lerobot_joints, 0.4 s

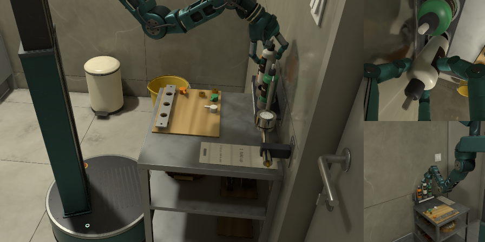R joints 34 38 86 7 -69 -161, 610 -293 241, 39 11 -91, -67 71 -20, 43, tips 0 -30 152, 26 15 151, -26 15 152. Torso joints 736. Base. Camera 53 -1251 773, 21 77 -60, 97 -26 1
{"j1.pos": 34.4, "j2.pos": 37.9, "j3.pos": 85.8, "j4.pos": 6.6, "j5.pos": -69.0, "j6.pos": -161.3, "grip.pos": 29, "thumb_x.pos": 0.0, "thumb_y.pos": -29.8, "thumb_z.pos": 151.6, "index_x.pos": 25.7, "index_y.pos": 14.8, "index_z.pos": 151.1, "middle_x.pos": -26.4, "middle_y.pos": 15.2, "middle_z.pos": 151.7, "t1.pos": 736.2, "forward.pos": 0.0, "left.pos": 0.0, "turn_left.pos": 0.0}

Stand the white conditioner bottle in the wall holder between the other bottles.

{"j1.pos": 34.4, "j2.pos": 38.1, "j3.pos": 83.3, "j4.pos": 7.2, "j5.pos": -67.0, "j6.pos": -161.8, "grip.pos": 19, "thumb_x.pos": 0.0, "thumb_y.pos": -11.5, "thumb_z.pos": 144.2, "index_x.pos": 5.8, "index_y.pos": 2.9, "index_z.pos": 141.9, "middle_x.pos": -4.4, "middle_y.pos": 0.2, "middle_z.pos": 140.7, "t1.pos": 736.3, "forward.pos": 0.0, "left.pos": 0.0, "turn_left.pos": 0.0}
